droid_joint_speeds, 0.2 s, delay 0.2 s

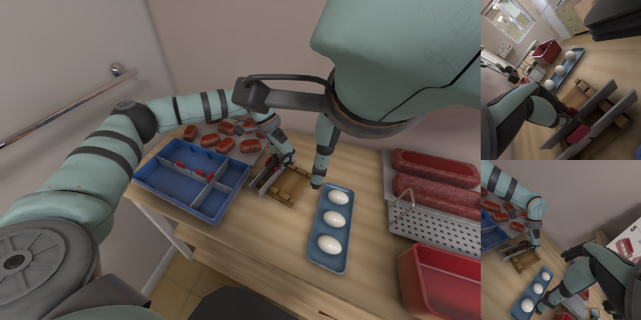R joints 141 44 -83 121 -113 100 -104, 342 22 302, 0 0 -100, 100 0 0, 81, tips 13 -10 103, 18 89 104, 3 90 105. L joints 77 53 -67 86 -86 80 95, 504 112 65, -1 0 -100, 23 97 0, 2, tips 13 -30 106, 18 -44 106, 3 -46 105. Torso joints 238. Base. Head 26 41. Camera 137 38 492, 59 33 -74, 43 -90 -6

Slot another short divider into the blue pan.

[0.00, 0.00, 0.00, 0.00, 0.00, 0.00, 0.00, 0.00, 0.000, 0.000, 0.000, 0.000, 0.000, 0.000, 0.000, 0.000, 0.000, 0.06, 0.03, 0.02, 0.01, 0.02, 0.06, 0.01, 1.00, 0.000, 0.000, 0.000, 0.000, 0.000, 0.000, 0.000, 0.000, 0.000, 0.000, 0.000, 0.000, 0.00, 0.00, 0.00]
